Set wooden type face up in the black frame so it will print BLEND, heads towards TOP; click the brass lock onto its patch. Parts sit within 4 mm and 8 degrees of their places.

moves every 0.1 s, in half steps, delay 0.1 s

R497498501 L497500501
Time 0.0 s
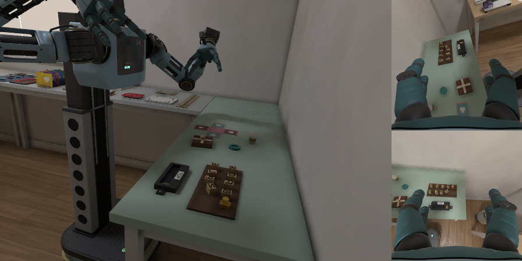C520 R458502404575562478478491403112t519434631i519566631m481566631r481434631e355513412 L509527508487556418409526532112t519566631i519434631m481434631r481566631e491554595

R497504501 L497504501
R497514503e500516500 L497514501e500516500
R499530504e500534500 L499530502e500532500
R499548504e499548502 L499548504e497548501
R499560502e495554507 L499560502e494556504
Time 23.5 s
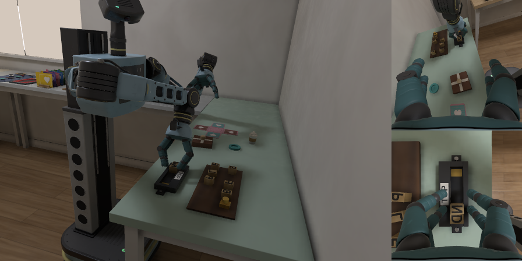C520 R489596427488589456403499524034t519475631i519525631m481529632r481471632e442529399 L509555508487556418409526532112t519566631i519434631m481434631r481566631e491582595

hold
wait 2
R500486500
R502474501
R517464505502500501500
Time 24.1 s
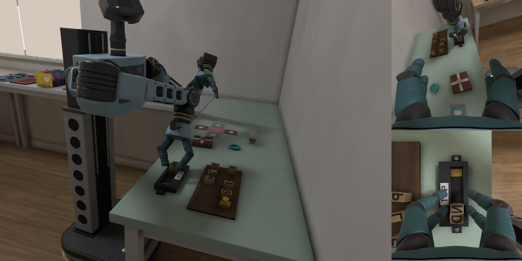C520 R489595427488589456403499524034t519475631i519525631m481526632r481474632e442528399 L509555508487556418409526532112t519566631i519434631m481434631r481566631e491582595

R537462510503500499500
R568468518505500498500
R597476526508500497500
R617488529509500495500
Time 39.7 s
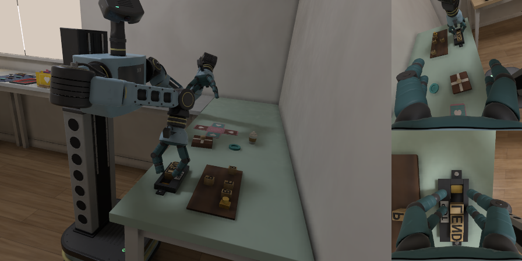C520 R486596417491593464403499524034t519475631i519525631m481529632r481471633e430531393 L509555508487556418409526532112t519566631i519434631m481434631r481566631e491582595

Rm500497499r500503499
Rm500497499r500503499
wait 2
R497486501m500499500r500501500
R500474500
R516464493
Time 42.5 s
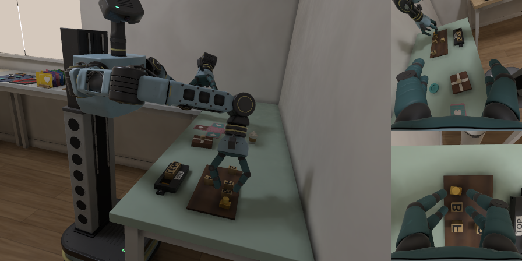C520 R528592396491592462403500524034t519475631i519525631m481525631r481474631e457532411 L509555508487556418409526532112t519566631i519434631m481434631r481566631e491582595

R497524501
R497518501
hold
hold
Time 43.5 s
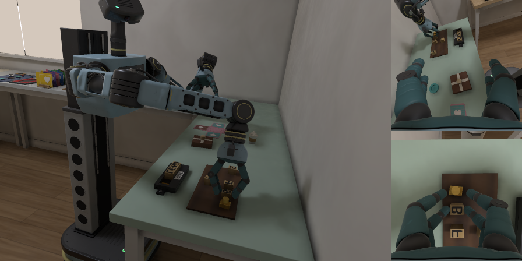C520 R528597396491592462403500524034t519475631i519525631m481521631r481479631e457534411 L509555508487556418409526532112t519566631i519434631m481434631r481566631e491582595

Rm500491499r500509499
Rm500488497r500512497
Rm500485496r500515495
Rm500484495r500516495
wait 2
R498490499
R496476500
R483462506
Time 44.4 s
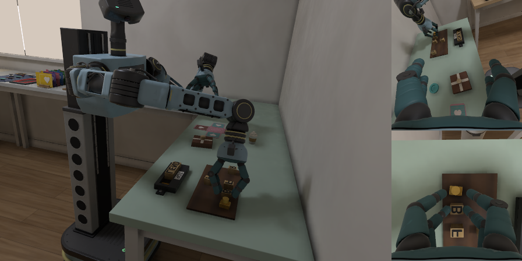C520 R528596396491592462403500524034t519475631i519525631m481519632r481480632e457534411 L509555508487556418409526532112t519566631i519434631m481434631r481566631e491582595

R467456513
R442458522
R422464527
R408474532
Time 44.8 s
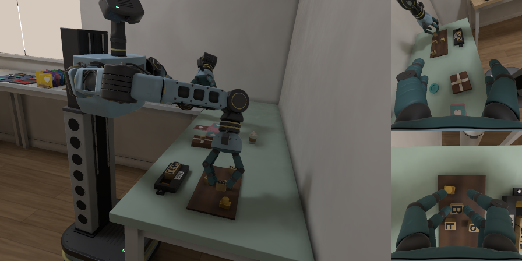C520 R521589399491592461403501524034t519475631i519525631m481519632r481480632e451529405 L509555508487556418409526532112t519566631i519434631m481434631r481566631e491582595

R401482534
R398488535
R398492535e435494463
R397498537e437494469
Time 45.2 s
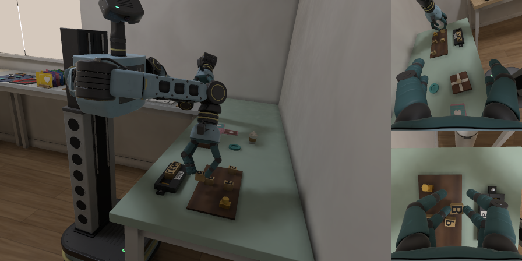C520 R505586404492592461403501523034t519475631i519525631m481519632r481480632e438528397 L509555508487556418409526532112t519566631i519434631m481434631r481566631e491582595

R399502537
R402510536
R410516531
R433524523
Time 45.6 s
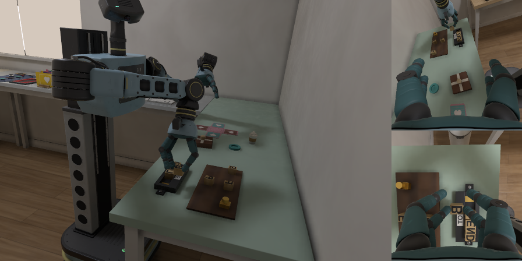C520 R491587409492592461403501523034t519475631i519525631m481519632r481480632e430528394 L508555508487556418409526532112t519566631i519434631m481434631r481566631e491582595

R458528514
R480526507
R492518503
R497510503
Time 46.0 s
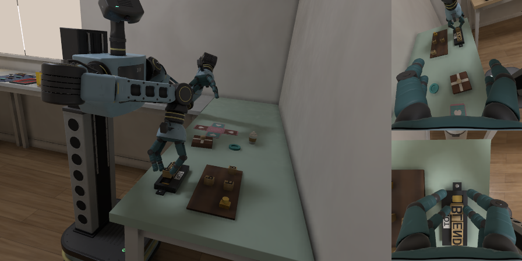C520 R485591411491592461403501524034t519475631i519525631m481519632r481480632e425530392 L509555508487556418409525532112t519566631i519434631m481434631r481566631e491582595

hold
hold
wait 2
R498500499
R498504499
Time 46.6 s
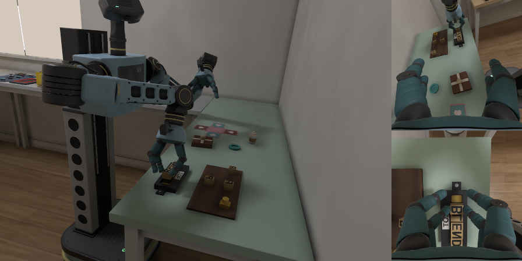C520 R484592411491592461403500524034t519475631i519525631m481519632r481480632e426530392 L509555508487556418409526532112t519566631i519434631m481434631r481566631e491582595

R498506499
R500510500
R500510504
R502510507
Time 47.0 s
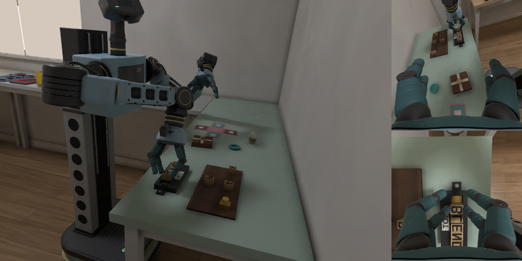C520 R485594411491592461403500524034t519475631i519525631m481519632r481480632e426531392 L508555508487556418409526532112t519566631i519434631m481434631r481566631e491582595

R501510509
R500510506
R499508504
hold
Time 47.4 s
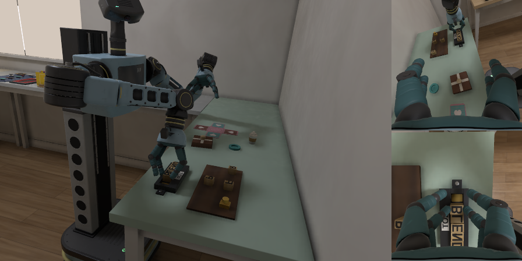C520 R485595412491592461403500524034t519475631i519525631m481519632r481480632e427531392 L509555508487556418409526532112t519566631i519434631m481434631r481566631e491582595

R497502501
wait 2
Rm500507500r500493500
Rm500511500r500489500
hold
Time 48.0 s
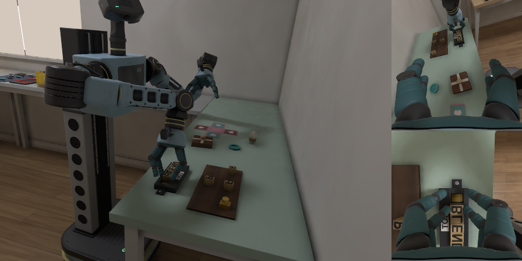C520 R485596412491592461403500524034t519475631i519525631m481520632r481480632e427531392 L509555508487556418409526532112t519566631i519434631m481434631r481566631e491582595

Rm500506499r500494499
Rm500499499r500501499
Rm500497499r500503499
Rr500503499
hold
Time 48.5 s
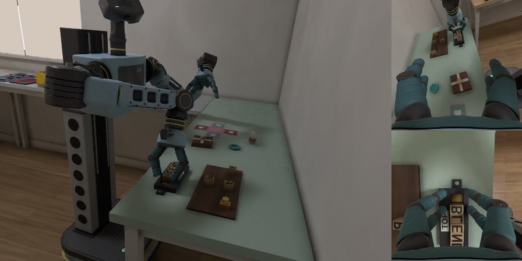C520 R485596412491592461403500524034t519475631i519525631m481527632r481473632e427531392 L509555508487556418409526532112t519566631i519434631m481434631r481566631e491582595

Rm500499500r500502500
Rr500501500
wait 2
R497486501
R501474498
R514464491498502499500
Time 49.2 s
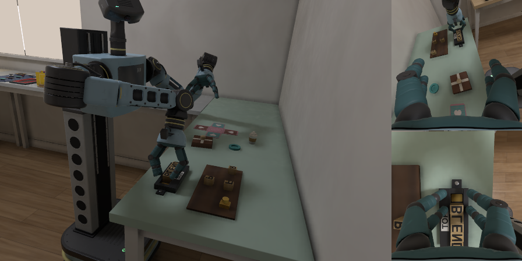C520 R485594412491592461403500524034t519475631i519525631m481526631r481474631e427531392 L509555508487556418409526532112t519566631i519434631m481434631r481566631e491582595

R535462477498504499500
R566468459500506500500
R591476444500506500500e555484524
R608484433500508500500
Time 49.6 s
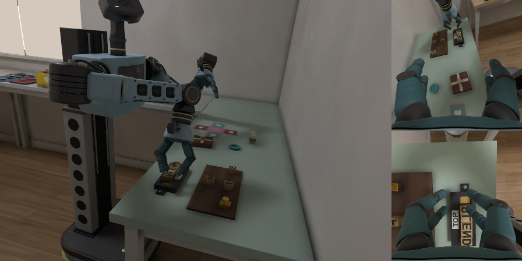C520 R492589408489592462404500526034t519475631i519525631m481526631r481474631e429530393 L508555508487556418409526532112t519566631i519434631m481434631r481566631e491582595

R617488428498508499500
R618494424499508497500
R616500425499508497500
R604506434499508497500
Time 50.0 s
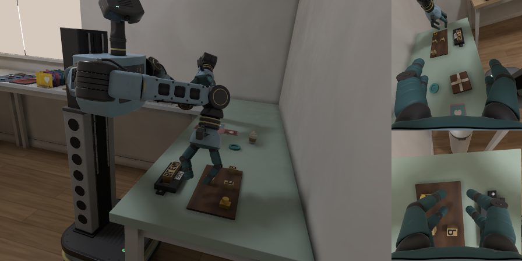C520 R513588394486592463405499532034t519475631i519525631m481526631r481474631e445529401 L509555508487556418409526532112t519566631i519434631m481434631r481566631e491582595

R586510446
R560510463497502497500
R535510477497502497500
R518506488
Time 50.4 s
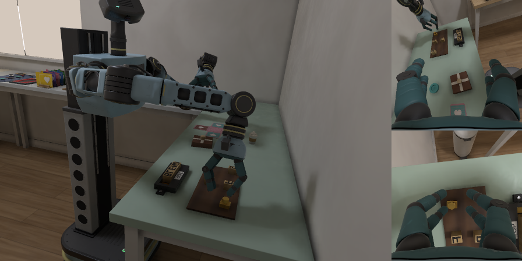C520 R525590387486592463406499535034t519475631i519525631m481526631r481474631e456532409 L509555508487556418409526532112t519566631i519434631m481434631r481566631e491582595

hold
hold
hold
R497500501
hold
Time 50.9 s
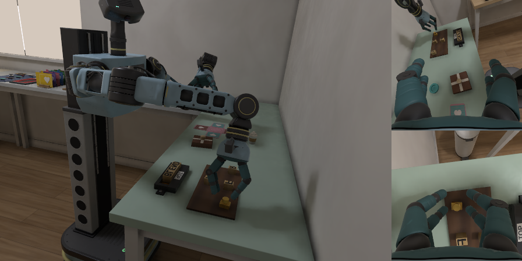C520 R526591386486592463406500535034t519475631i519525631m481526631r481474631e457533411 L509555508487556418409526532112t519566631i519434631m481434631r481566631e491582595

R497504501t500505500i500495500m500494500r500505500
R497512501500498500500
R498522499t500501500i500498500m500498500r500501500
R498528499t500505498i500490497m500490497r500510497
R498526499t500501500i500499500m500498500r500501500
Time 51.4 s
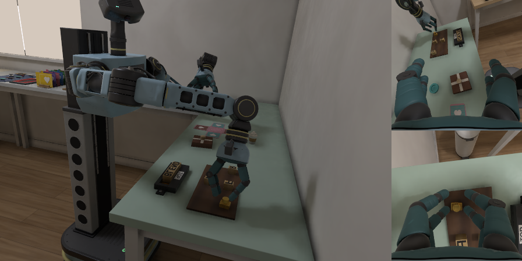C520 R526592386486592463406500534026t519479631i519521631m481521631r481478631e457533410 L509555508487556418409526532112t519566631i519434631m481434631r481566631e491582595

R497520501t500505499i500493498m500492498r500507498
R499514502t500499501i500503501m500503501r500498501
hold
hold
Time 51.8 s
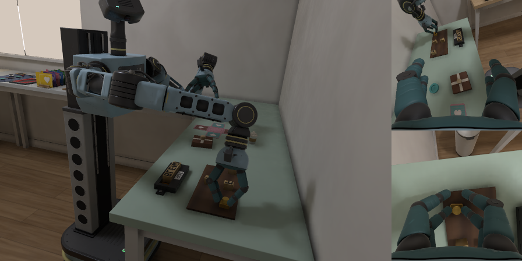C520 R526596386486592463406500534018t519482630i519517630m481516630r481483630e457535411 L509555508487556418409526532112t519566631i519434631m481434631r481566631e491582595

hold
hold
Rm500493500r500507500
hold
hold
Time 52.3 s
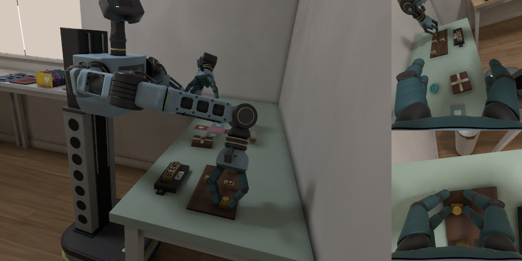C520 R526597386486592463406500534024t519480631i519520631m481519631r481481631e457535411 L509555508487556418409526532112t519566631i519434631m481434631r481566631e491582595

Rm500494499r500505500
Rm500491498r500507499
Rm500489498r500510499
Rm500488497r500512497
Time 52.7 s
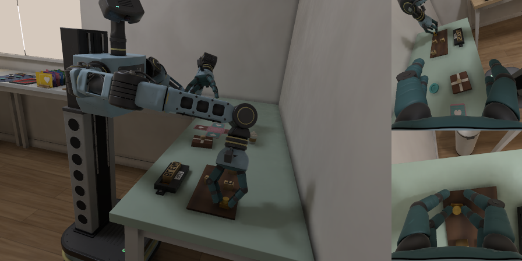C520 R526597386487592463406500534024t519480631i519520631m481515632r481485632e457535411 L509555508487556418409526532112t519566631i519434631m481434631r481566631e491582595

Rm500486495r500514495
Rm500485494
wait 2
R496488500
R495476502
R484462509
R468454515498498499500
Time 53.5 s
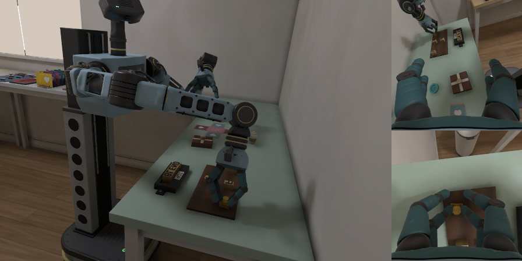C520 R526595386487592463406500534024t519480631i519520631m481514632r481486633e456534410 L509555508487556418409525532112t519566631i519434631m481434631r481566631e491582595

R445456525500496500500
R426462535500494500500
R413470541499494502500
R407476545499494502500e430480455
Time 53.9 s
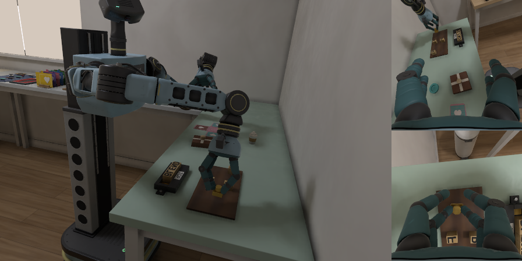C520 R519589390488592462405501532024t519480631i519520631m481514632r481486633e449530404 L509555508487556418409526532112t519566631i519434631m481434631r481566631e491582595

R406482547501494503500e429482461
R404488548501494503500
R404494548501492503500
R404498548
